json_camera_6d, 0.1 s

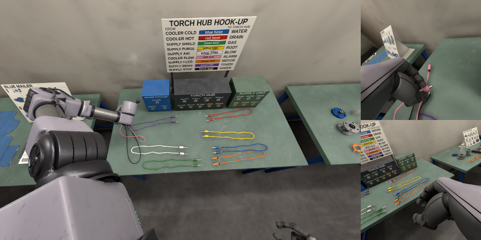R 351 396 466, -58 0 82, 67 -58 47, 22, tips 15 29 124, 22 66 125, 5 66 125, -11 40 66, -27 38 60. L -361 -39 919, 2 40 92, 90 39 -19, 8, tips 15 -34 124, 21 -57 125, 5 -57 125, -12 -43 56, -28 -40 51. Base. Head 58 62. Camera 876, 0 -47 -88
{"right": {"position": [0.351, 0.396, 0.466], "rotation": [-0.473, -0.815, -0.334, 0.666, -0.580, 0.470], "gripper": 0.022, "thumb": [0.015, 0.029, 0.124], "index": [0.022, 0.066, 0.125], "middle": [0.005, 0.066, 0.125], "ring": [-0.011, 0.040, 0.066], "little": [-0.027, 0.038, 0.060]}, "left": {"position": [-0.361, -0.039, 0.919], "rotation": [0.432, -0.829, 0.354, 0.902, 0.388, -0.191], "gripper": 0.008, "thumb": [0.015, -0.034, 0.124], "index": [0.021, -0.057, 0.125], "middle": [0.005, -0.057, 0.125], "ring": [-0.012, -0.043, 0.056], "little": [-0.028, -0.040, 0.051]}, "base": [0.000, 0.000, 0.000], "head": [1.012, 1.083]}

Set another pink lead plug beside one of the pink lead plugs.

{"right": {"position": [0.351, 0.397, 0.466], "rotation": [-0.474, -0.815, -0.333, 0.666, -0.579, 0.470], "gripper": 0.022, "thumb": [0.015, 0.028, 0.124], "index": [0.022, 0.066, 0.125], "middle": [0.005, 0.065, 0.125], "ring": [-0.011, 0.040, 0.065], "little": [-0.027, 0.038, 0.059]}, "left": {"position": [-0.391, -0.069, 0.951], "rotation": [0.316, -0.868, 0.384, 0.949, 0.288, -0.130], "gripper": 0.000, "thumb": [0.017, -0.049, 0.119], "index": [0.020, -0.049, 0.122], "middle": [0.005, -0.050, 0.122], "ring": [-0.012, -0.043, 0.055], "little": [-0.027, -0.039, 0.051]}, "base": [0.000, 0.000, 0.000], "head": [1.011, 1.083]}
